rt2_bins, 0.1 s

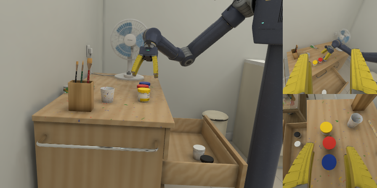R 623 -273 885, 37 48 -79, 79 -61 0, 88. L 463 5 1248, 40 -88 -25, -84 -46 29, 110. Camera 1117 727 1060, -42 -87 -24, -90 42 5

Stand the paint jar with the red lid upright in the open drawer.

0 128 128 127 128 128 128 51 128 128 128 128 128 128 0
